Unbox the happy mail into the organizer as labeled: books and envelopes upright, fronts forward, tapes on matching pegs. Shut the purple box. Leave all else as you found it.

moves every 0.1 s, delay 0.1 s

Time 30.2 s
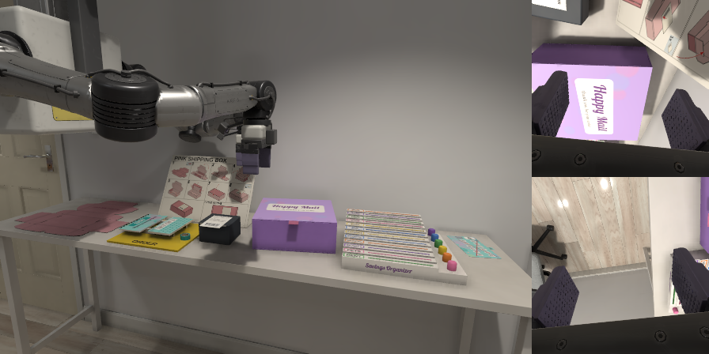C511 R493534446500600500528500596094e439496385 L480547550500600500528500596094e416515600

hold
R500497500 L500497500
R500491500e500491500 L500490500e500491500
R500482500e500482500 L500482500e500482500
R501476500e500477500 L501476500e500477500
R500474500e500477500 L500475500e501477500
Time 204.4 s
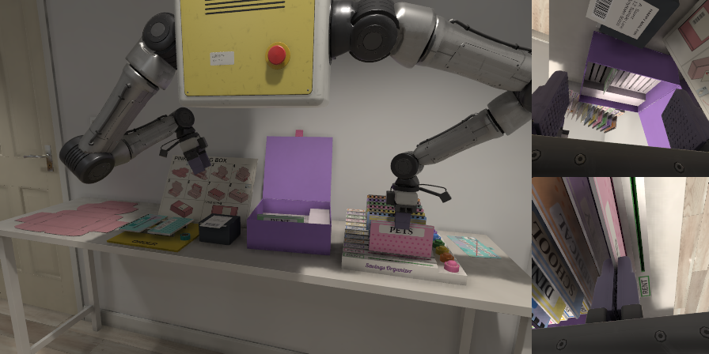C511 R596580462500600500471500404001e642483417 L444547518539592499503500600093e380529455

hold
hold
R500499500
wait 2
R501501500501500502500
R501502499502500504500
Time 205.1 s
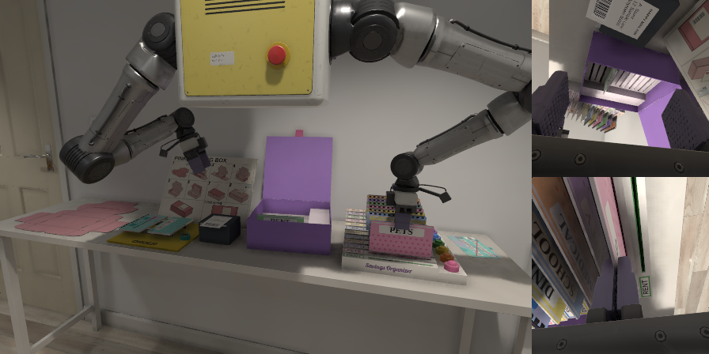C511 R596580463500600500471500404001e642483417 L444547518539592499503500600093e380529455

R502503498
R502505498
R501505499
R501506500499500499500
R499511500499500497500e498508509
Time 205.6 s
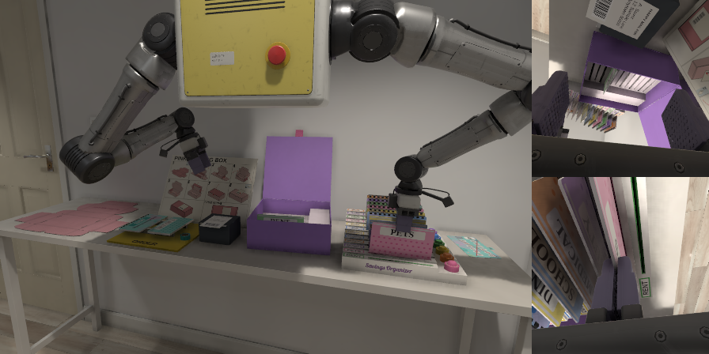C511 R597582462497600502471501404001e642484416 L444547518539592499503500600093e380529455

R497516501499500497500
R498516501499500498500
R499513500
R500507500
hold
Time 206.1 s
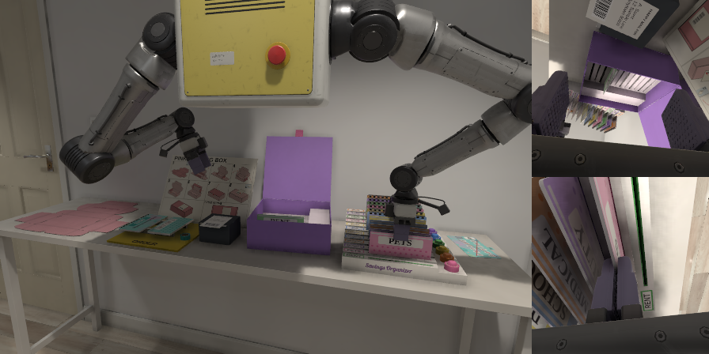C511 R596589462500600500471500404001e641489420 L444547518539592499503500600093e380529455

hold
R500500500500500500511
hold
hold
hold
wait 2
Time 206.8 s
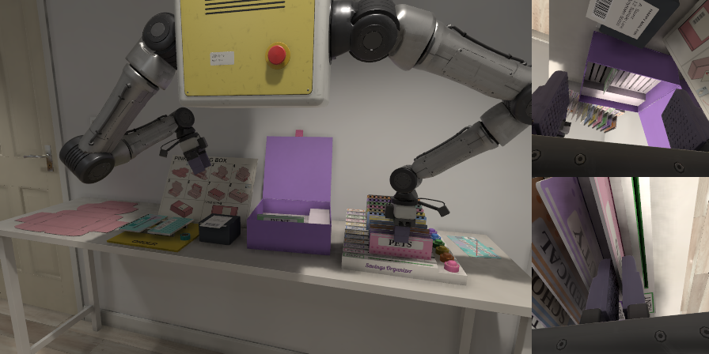C511 R596589462500600500471500404012e641489420 L444547518539592499503500600093e380529455

R500496500
R500488500
R495478503
R487468509
R474471517500499500500
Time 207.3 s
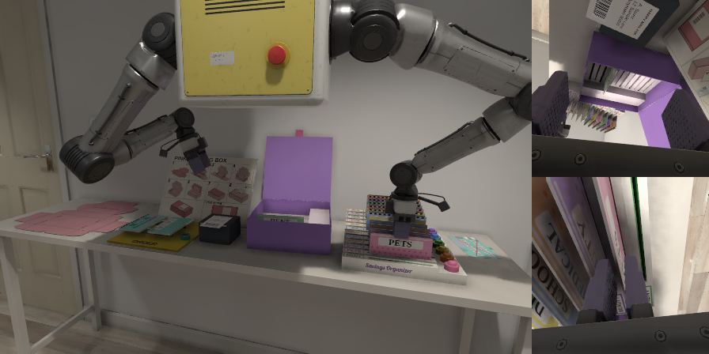C511 R595582463500600500471500404012e642485419 L444547518539592499503500600093e380529455

R461485524
R453496529500498500500
R451499531e482533543
R452499531500499500500
R452499530500498500500
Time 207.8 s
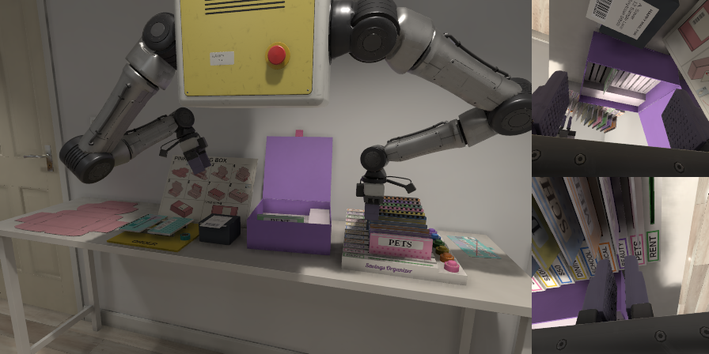C511 R572576477500600500473500404012e634500438 L444547518539592499503500600093e380529455

R452500530
R452500530500498500500
R452499530
R452499530500499500500
R452499530500498500500e462515540
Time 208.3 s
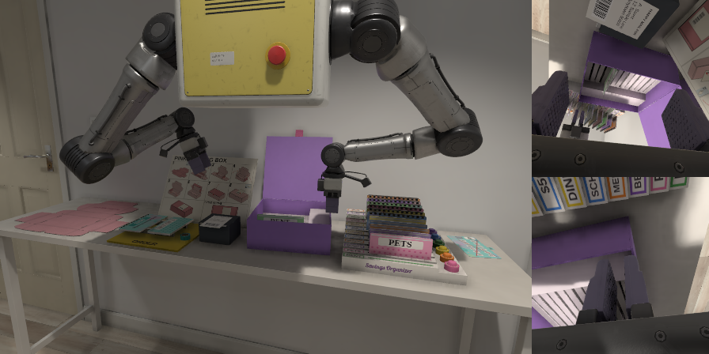C511 R546576493500600500476500403012e616514461 L444547518539592499503500600093e380529455

R452499529e460512538
R453499530501498500500e458511535
R452499530e456509532
R456503527500499501500
R462510524500499501500
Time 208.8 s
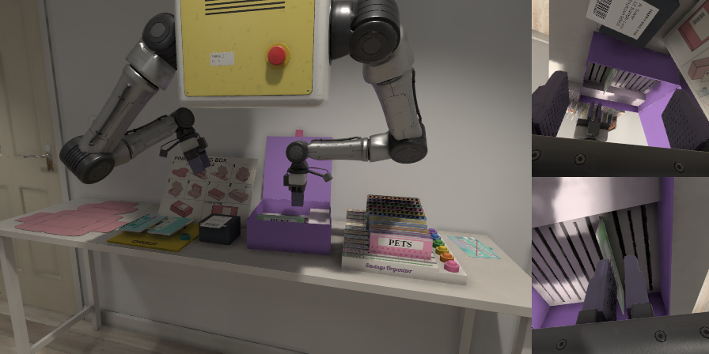C511 R520575509500600500479500402012e593519479 L444547518539592499503500600093e380529455

R474515517500499500500
R487515508
R498512501
R501508499
hold
